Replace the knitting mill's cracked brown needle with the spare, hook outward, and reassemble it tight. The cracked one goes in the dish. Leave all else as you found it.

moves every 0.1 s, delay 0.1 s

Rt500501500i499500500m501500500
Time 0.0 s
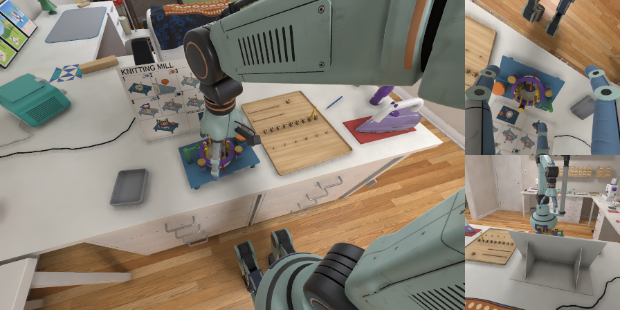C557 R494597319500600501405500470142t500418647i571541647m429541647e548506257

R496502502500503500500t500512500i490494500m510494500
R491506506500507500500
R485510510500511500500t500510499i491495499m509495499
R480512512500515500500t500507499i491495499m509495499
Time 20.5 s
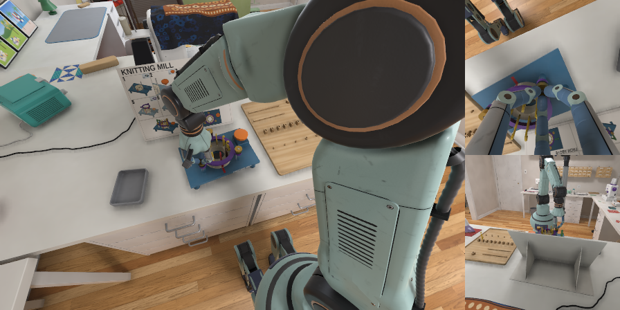C557 R473628331500600500408500538007t500489646i510506646m490506646e525517281

R500505501500440500500
R500505501500440500500t500498501
R500506501500439500500
R500506501500439500500
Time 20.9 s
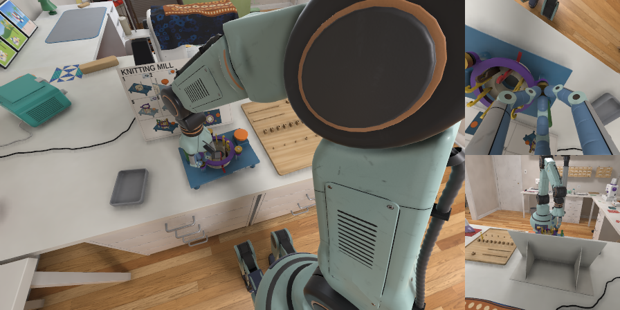C557 R473628331500600500412500452007t500489646i510506646m490506646e525517280

R500505501500439500500i502501502
R500505500500439500500t500497502
R500505500500440500500i502500502m498502502
R500506500499439500500
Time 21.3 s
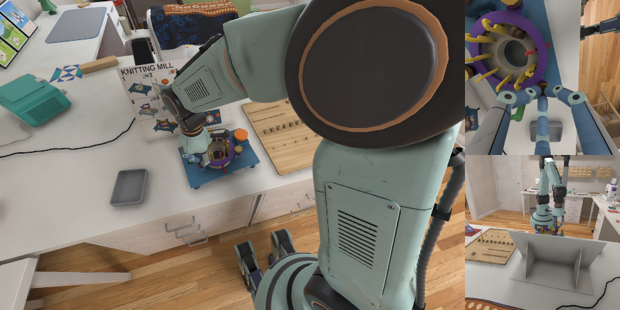C557 R473627331500600500482500402007t500489647i510507647m490506647e525517280

R500506500499438500500t500496501
R500505500500443500500
R500501500500465500500
R500497500500490500500t500498501i503500501m498503501
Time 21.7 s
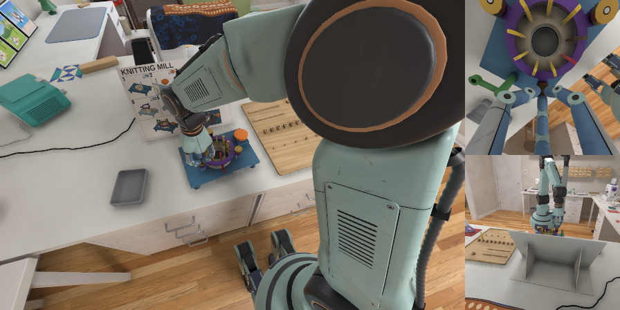C557 R473627330500600500554500416010t500486647i510507647m489507647e525517280

R500497501500521500500t500502500i503499501
R500498500500546500500t500502499i500500499m500500499
R500499500500557500500t500502499i499500499m501498499
R500500500500560500500
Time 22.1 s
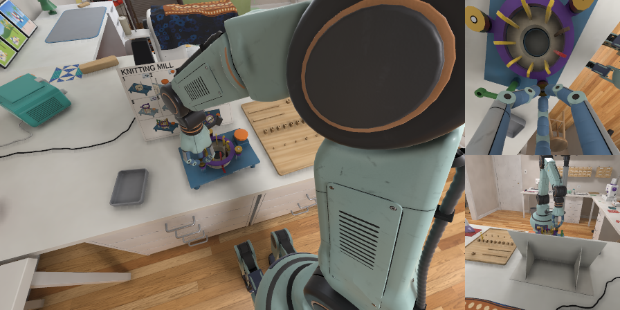C557 R473626330500600500501500400010t500488647i511506647m489507647e526517280

R500500500500560499500i499500500
R500500500500559499500
R500500500500559500500
R500500500500559500500
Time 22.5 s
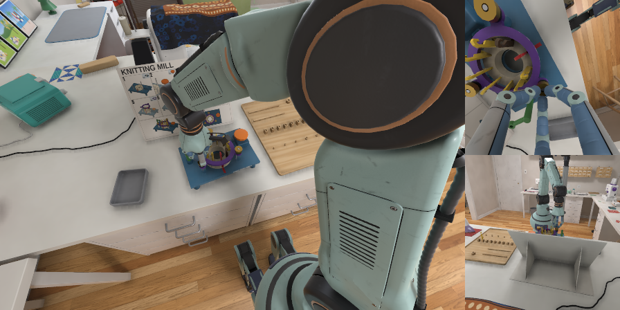C557 R473626330500600500422500437008t500488647i511506647m489506647e526517280

R500500500500559500500
R500500500500559499500
R500500500500560499500
R500500500500560500500
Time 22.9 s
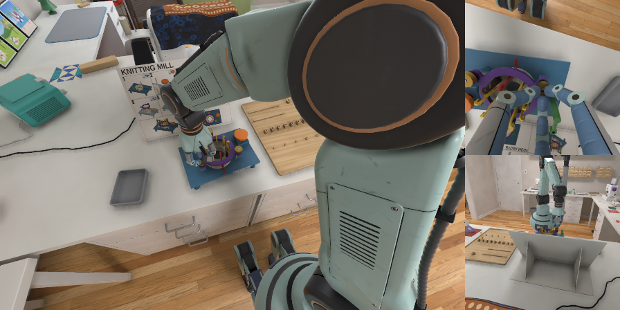C557 R473626330500600500402500521008t500488647i510506647m489506647e526517280

R500500500500560500500
R500500500500560500500
R500501500500559500500
R500500500500558500500
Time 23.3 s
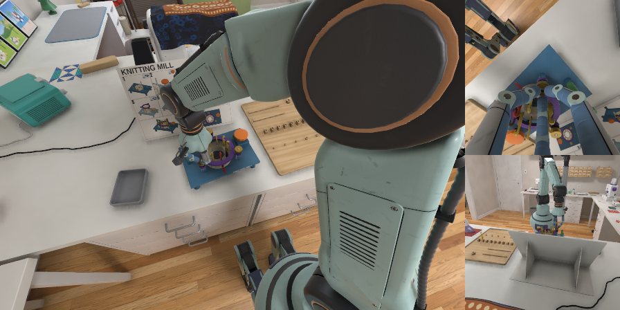C557 R473626330500600500456500590008t500488647i510506647m489506647e526517280

R500500500500559500500
R500500500500560500500
R500500500500560500500
R500500500500559499500
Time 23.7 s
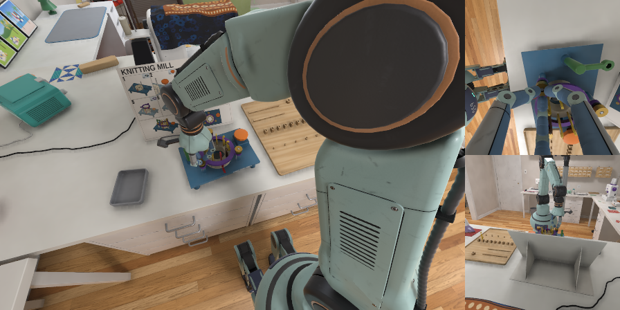C557 R473626330500600500552500585008t500488647i510506647m489506647e526517280

R500500500500560499500
R500500500500559500500
R500500500500559500500
R500500500500559500500
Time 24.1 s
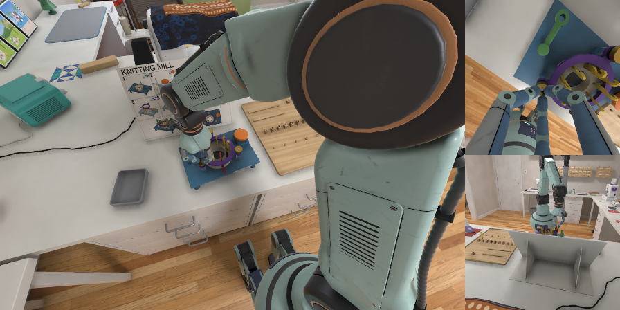C557 R473626330500600500597500524008t500488647i510506647m489506647e526517280

R500500500500559500500
R500501500500556499500
R500505500500535499500
R500508500500512500500
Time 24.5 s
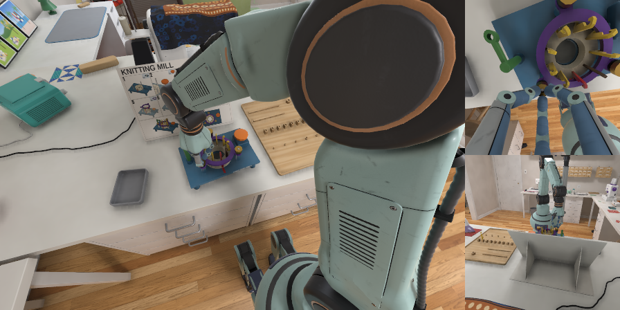C557 R473627330500600500587500451008t500488647i510506647m489506647e525517280

R500506500
hold
Rm501500500
hold
R500506500500495500500
R500506500500475500500
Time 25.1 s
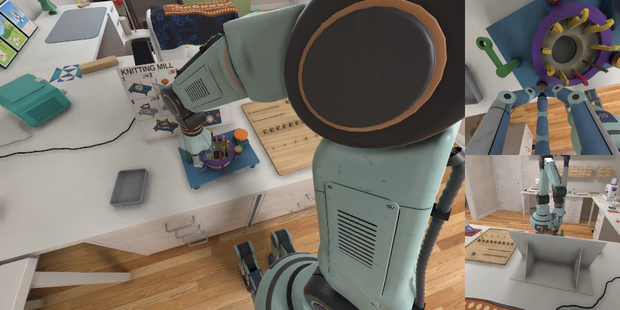C557 R473627331500600500587500451008t500488647i510506646m489506646e525517280

R499505500500453500500
R499505500500442500500i501501501
R500505500499439500500
R500505500499439500500
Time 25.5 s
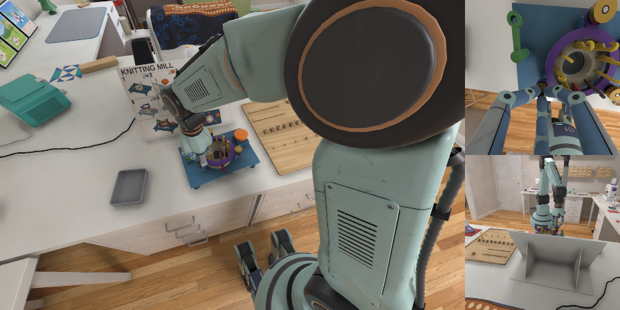C557 R473627331500600501599500516008t500488647i510506646m489505646e525517280

R500505500500439501500m502502501
R500505499500439501500
R500505500499439500500i502501501
R500505500499439500500m501503501
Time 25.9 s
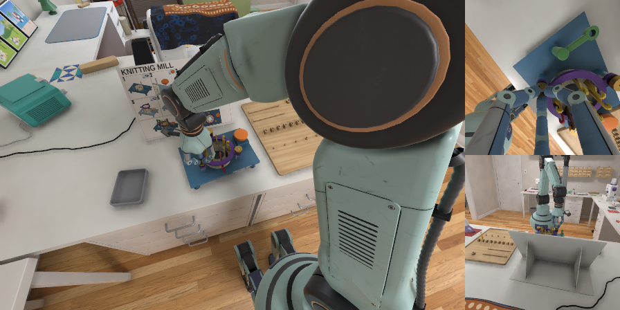C557 R473627331500600501548500588008t500487647i510506646m490505646e525517280

R500505500500440500500t500502499
R500505500500440500500
R500505500499439500500m500504501
R500505500499439500500
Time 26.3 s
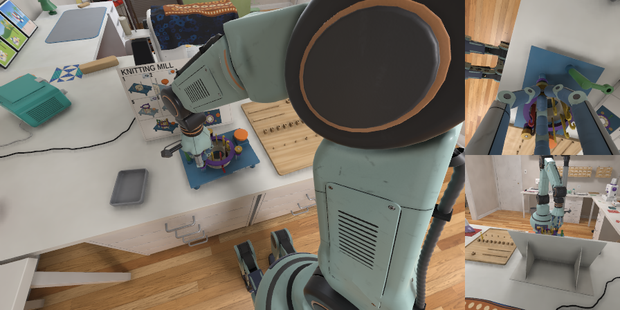C557 R473627331500600500452500588008t500487647i511506646m491505646e525517280

R500505500500439500500m500504501
R500505500500440500500i501500502m499505502
R500505500500439500500
R500505500500439500500
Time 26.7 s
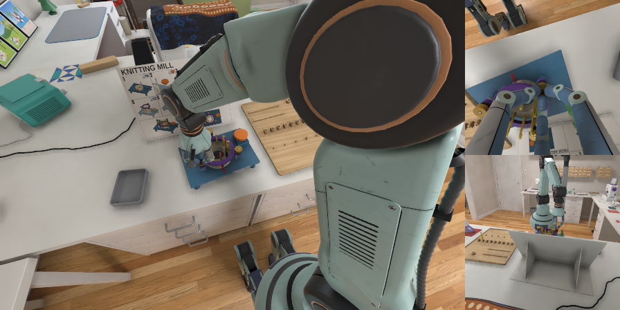C557 R473627330499600500404499528008t500487647i511506646m491505646e526517280

R500505501500439499500t500502499
R500506501500439499500
R500506501500439500500m498504501
R501506501500440500500t500500501
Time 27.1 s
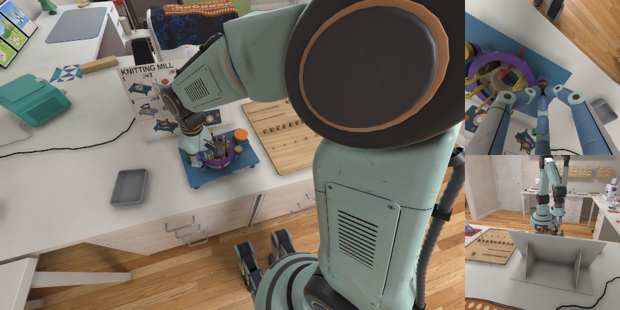C557 R473627331500600500418500442007t500489646i511507647m491506647e525517280

R500506501500439500500i501499501m497504501
R500506500500439500500t500499500
R500506500500439500500t500499500m498502501
R500506500500439501500
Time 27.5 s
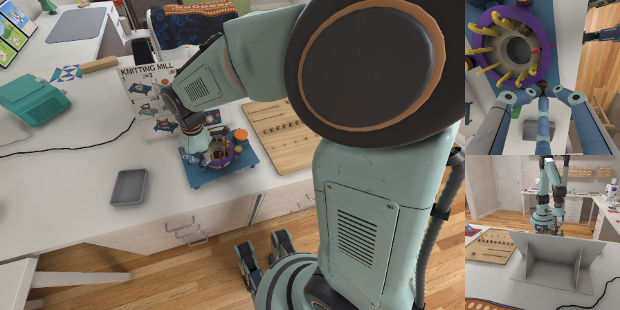C557 R473627330500600500493500400008t500489646i510507647m490508646e525517280

R500505501500442501500t500499500i502498501
R500501501500464500500t500499501m498501502
R499497500500490500500
R499496500500521500500i503498501
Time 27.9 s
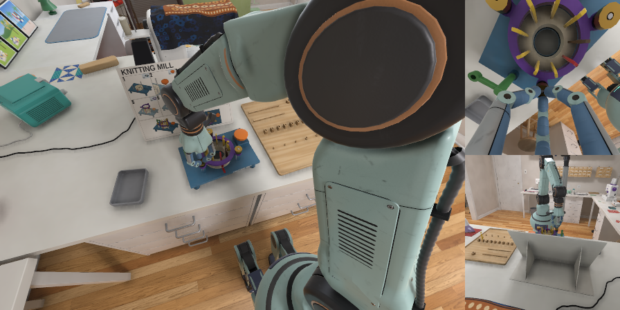C557 R473627330500600499555499416009t500488647i510506647m489508647e526517280

R500498500501546500500i500500499m500499500
R500500500501557500500i499501499m502498498
R500500500500559500500
R500500500499560499500t500500499
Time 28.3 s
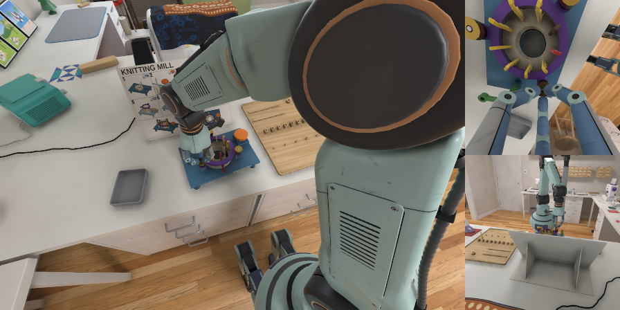C557 R473626330500600500479500402008t500488647i511505647m489507647e526517280

R500500500500559499500m500499500
R500500500500559500500
R500500500500559500500
R500500500500560499500
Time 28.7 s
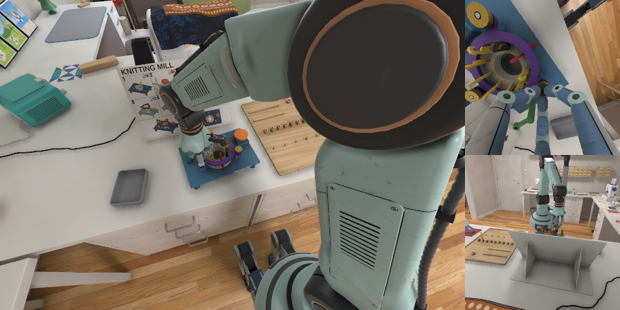C557 R473626330500600500416500445008t500488646i510506646m489506647e526517280

R500500500500559499500
R500500500500559500500
R500500500500560500500
R500500500500559500500
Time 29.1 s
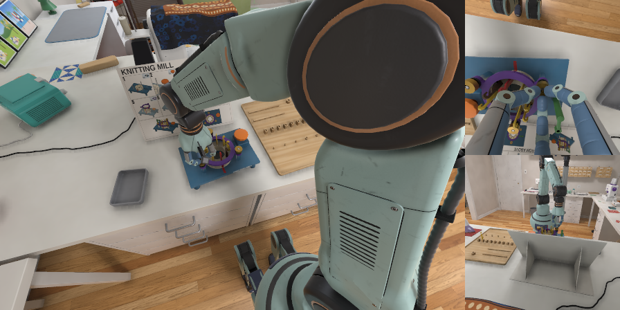C557 R473626330500600500409500542008t500488646i510506646m489506647e526517280

R500500500500559500500
R500500500500560500500
R500500500500559500500
R500500500500559499500
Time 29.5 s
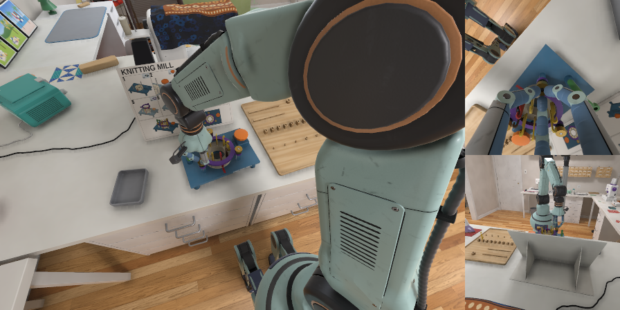C557 R473626330500600500476500597008t500488646i510506646m489506647e526517280

R500500500500559499500
R500500500500559500500
R500500500500559500500
R500500500500559500500
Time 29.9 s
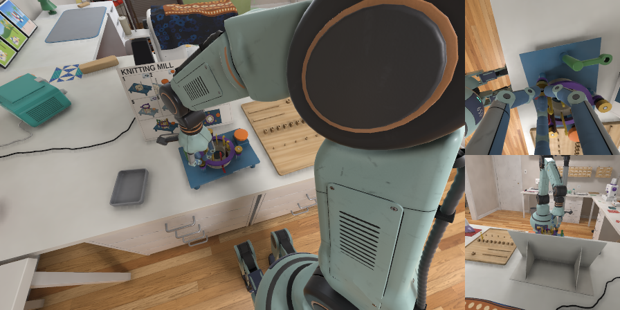C557 R473626330500600500551500586008t500488646i510506646m489506647e526517280

R500501500500555500500
R500505500500535500500
R500508500500509500500
R500506500500477500500
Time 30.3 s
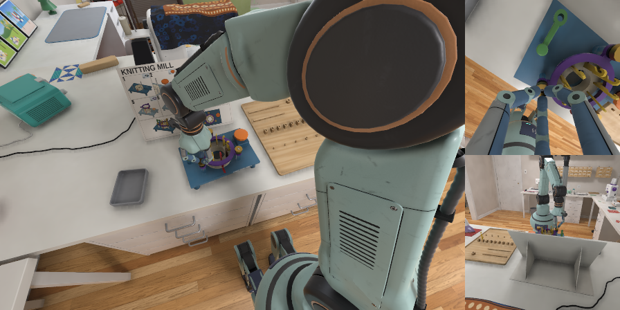C557 R473627330500600500592500539008t500488646i510506646m489506646e526517280

R500505500500452500500
R500505500500442500500i499500500m501500500
R500505500500439500500t500505498i494497497m507497497
R500505500500440500500
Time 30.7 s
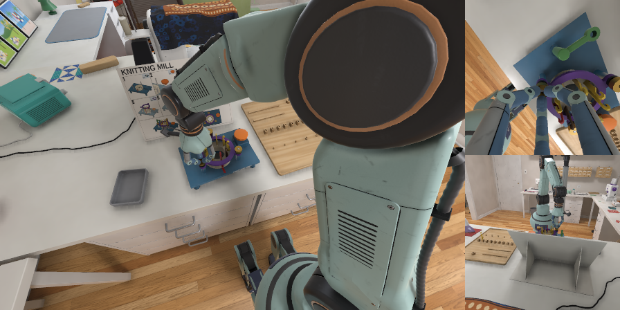C557 R473627331500600500547500588008t500487646i510505646m489505646e525517280

R500505500500440500500
R501504501500439500500t500499501i504502502m496503502
R501504502500439500500m496503502
R500503502500439500500t500499501
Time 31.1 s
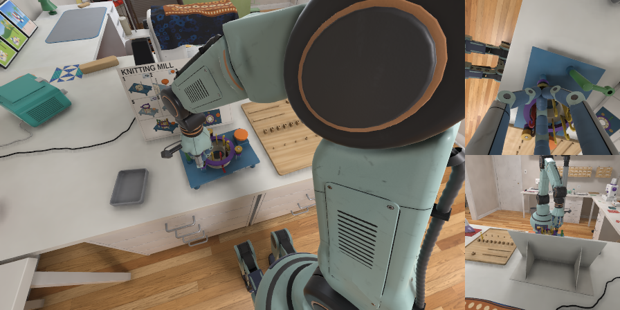C557 R473628330500600500461500592002t500489646i507503644m493503644e525517280

R500503502500440501500i504503503m496504503
R500504501500440501500t500499502i504504503m496504503
R500504501500439500500i504504503m495504503
R499504501500439500500i505504503m495505503
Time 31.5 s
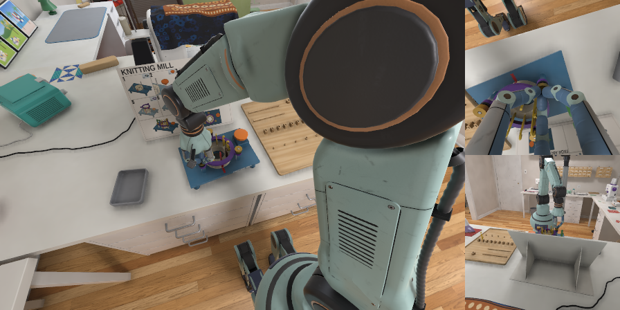C557 R473627330500600500401500516003t500489647i508504645m492504645e525517280

R499504501500440500500t500498501i505504503m495505503
R499505501500440500500i505504503m495504503
R499505500500439501500i505504503m495504503
R500505500500439501500m494504503
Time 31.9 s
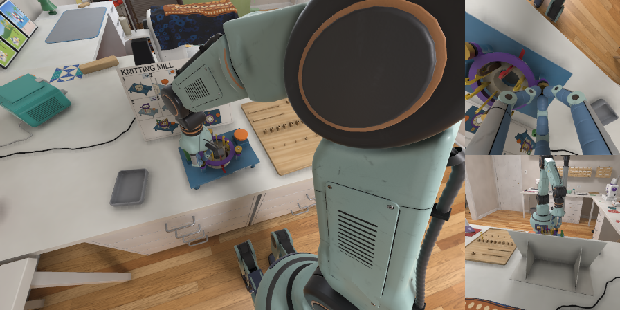C557 R473627331500600500418500442005t500489647i509505646m491505646e525517280

R500505500500439500500t500498500i506504503m494505503
R499505500500440500500
R500505500500439500500m494505503
R500505500500439500500i507502504m494505504
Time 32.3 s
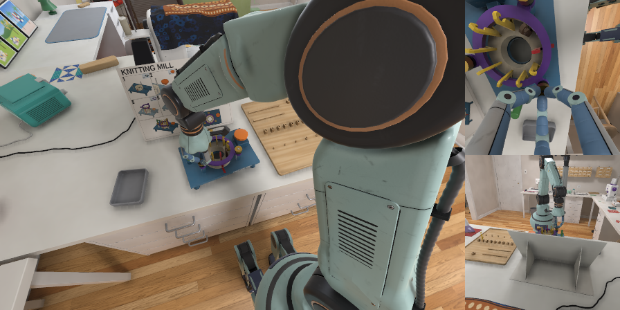C557 R473627331500600500505500400008t500487647i509508646m490505646e525517280

R500504499500443500500t500501500
R500500499500465500500i508501504m495505504
R501497500500487500500
R501497500i507500502m496505502
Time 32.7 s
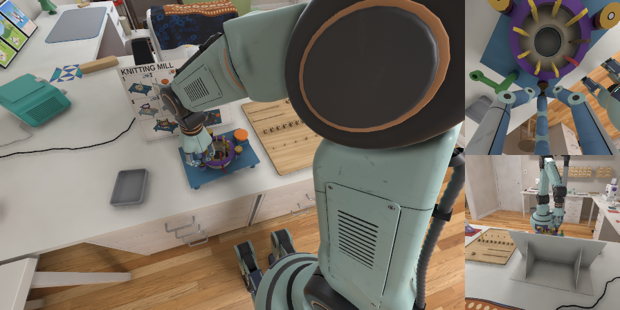C557 R473627330500600500555500416011t500488647i512508648m488507648e526517280

Ri500499500m499502500
Ri496498498m503497498
Ri495498498m504496498
R500499500t500495500i501502498m499499498
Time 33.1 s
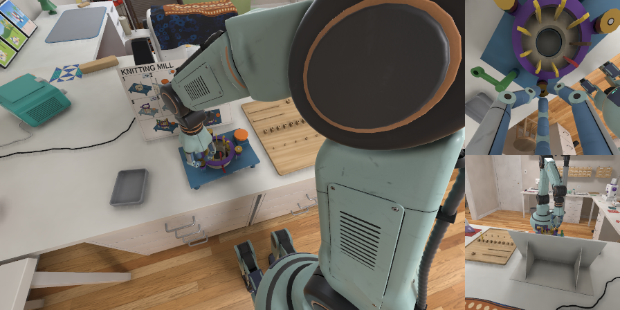C557 R473626330500600500556500417013t500488647i514507648m487509648e526517280

R500496500500505500500t500486500i510507499m490505499
R500493500500510500500
R500495500500512500500i507504500
R500499500500512500500
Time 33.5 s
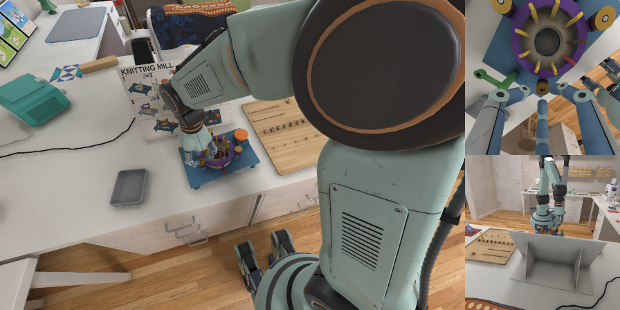C557 R473624330500600500548500412032t500475647i521512647m480512647e527516279

R500504500500508500500
R500509500
R500512500
R500511500
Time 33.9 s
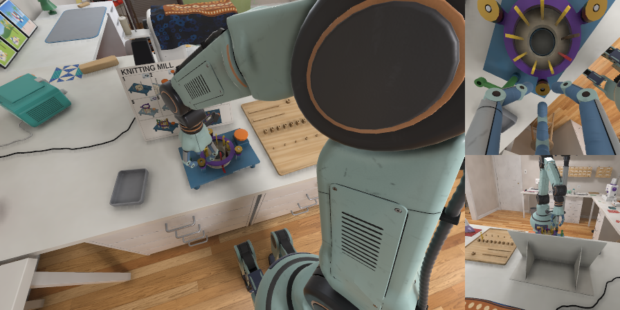C557 R473627330500600500539500408035t500474647i522513647m478513647e526517280

R500509500
R500507500
hold
hold
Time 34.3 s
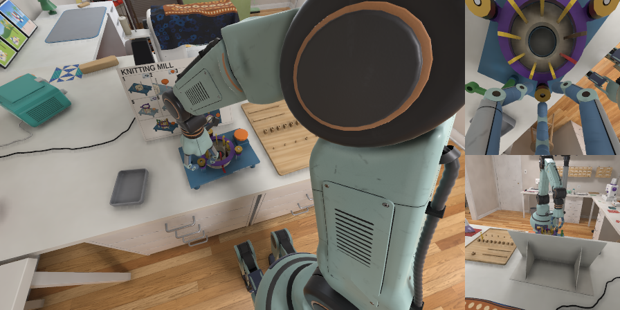C557 R473630330500600500539500408035t500474647i522513647m478513647e525518281

hold
Rt500506500i495497500m505497500
hold
Rt500506500i495497500m505497500
Rt500506499i495497499m506497499
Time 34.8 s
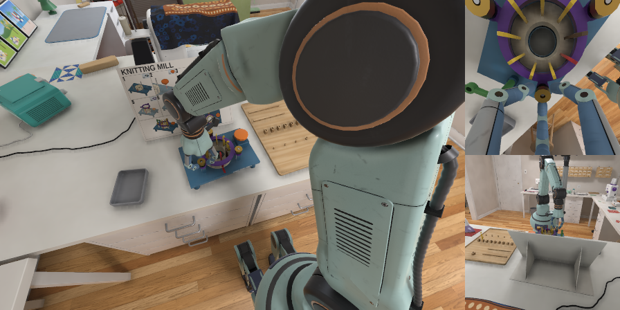C557 R473630330500600500539500408026t500479647i518511647m481511647e525518281

Rt500506499i499499499m502499499
Rt500503499i495497498m505497498
Rt500506497i490494495m510494495
Rt500510495i485491492m515491492
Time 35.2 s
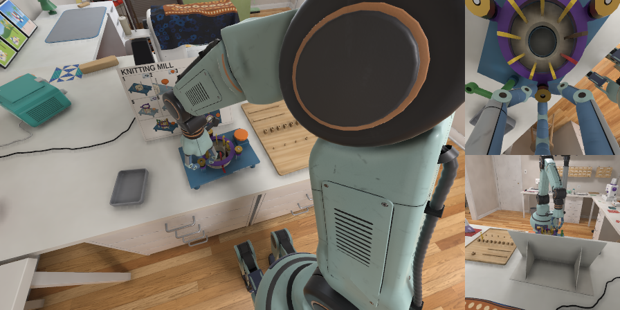C557 R473630330500600500539500408022t500481647i517509647m483510647e525518281

Rt500511495m515491492
Ri486493493
hold
hold
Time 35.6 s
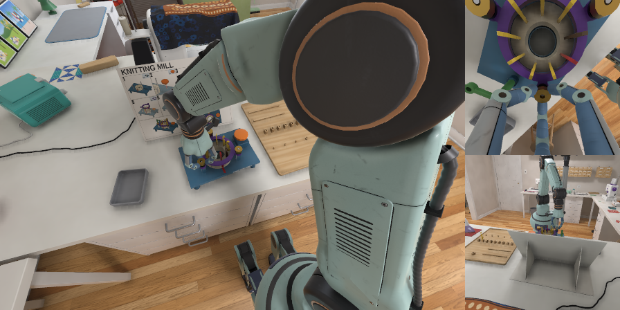C557 R473630330500600500539500408021t500482647i516509646m483509647e525518281

R500498500
R500496500
hold
hold
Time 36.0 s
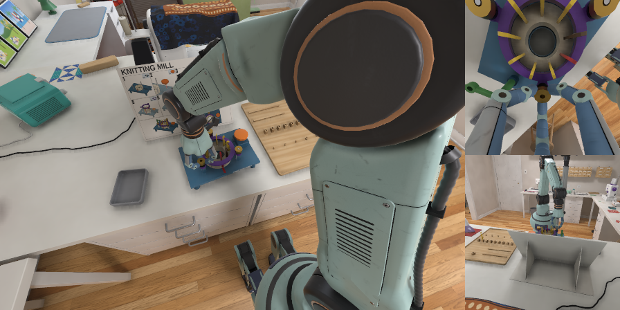C557 R473629330500600500539500408021t500482647i516509646m483509647e525517281

hold
R500487500
R502474501500502500500
R512471503500516500500
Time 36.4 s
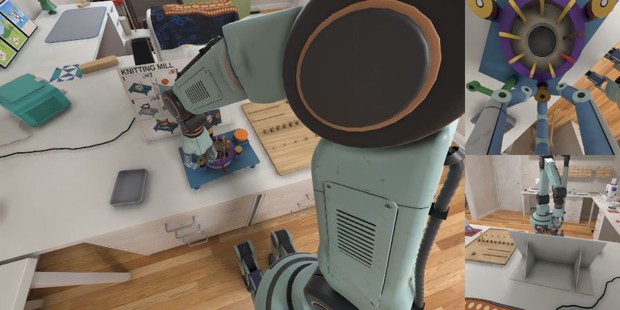C557 R473625330500600500539500408021t500482647i516509646m483509647e527516279

R525477506499531500500
R534487509499543500500
R538497510500549499500
R540502510500551499500
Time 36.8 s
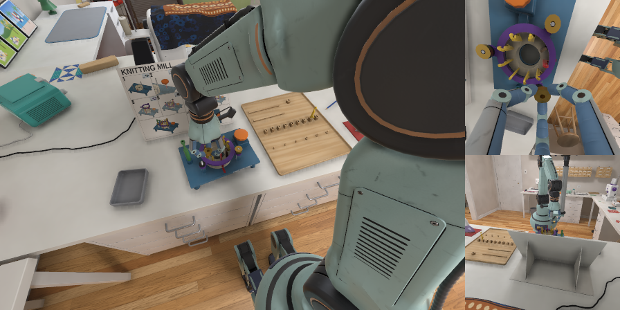C557 R485617333499600500489500401021t500482647i516509646m483509647e534513274

R540503510500551499500
R540504510500551499500
R540505510500552499500
R540508510500551499500
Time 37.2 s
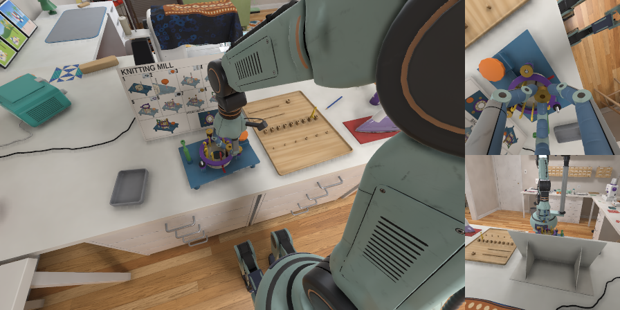C557 R503619338500600500422500437021t500482647i516509646m483509647e539511273

R540513510499552499500
R539516510500551499500i486494494m516492492
R540519510500551499500
R540520510500551499500
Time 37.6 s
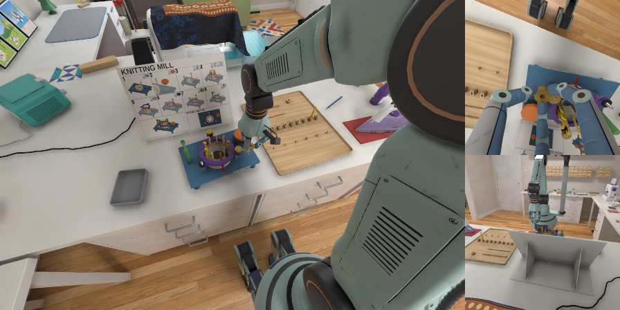C557 R522626343500600500402500520021t500482646i516509647m483510647e541512276

R540521510500551499500
R540521510500551499500
R539521510500550499500
R534519509500545499500
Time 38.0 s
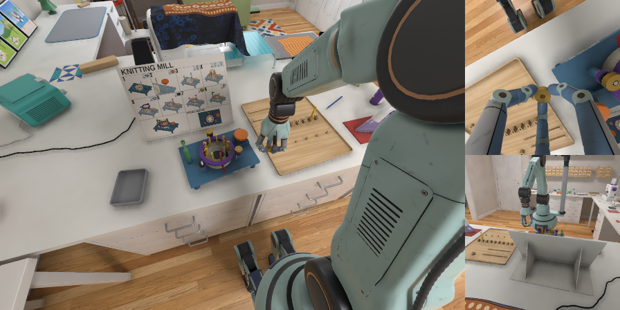C557 R538634346500600499436500577021t500482646i516509647m483510647e544515283

R528518507500537499500
R519516504500524499500
R509513502501512499500
R503509501501505500500
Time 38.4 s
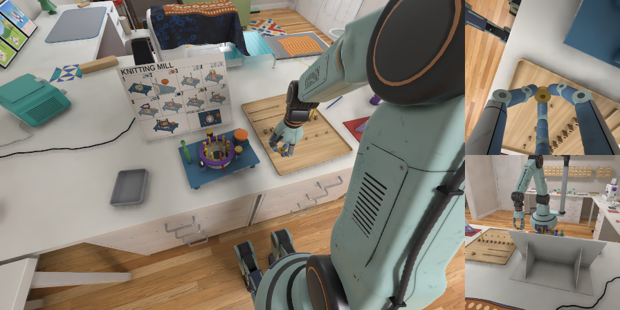C557 R549642349500600499478501598021t500482646i516509647m483510647e546518289

R501505500500502500500
hold
hold
R500500500
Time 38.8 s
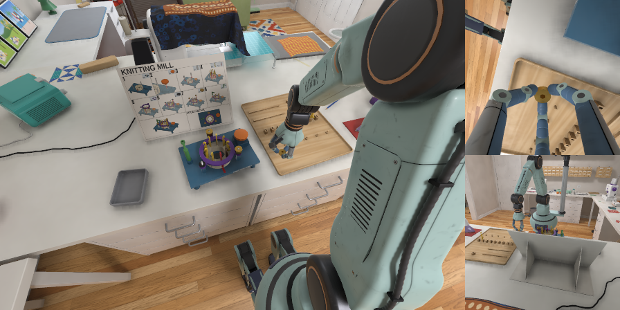C557 R549644349500600500481500598021t500482646i516509647m483510647e546518290

hold
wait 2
R502507502
R504515504
R503518504
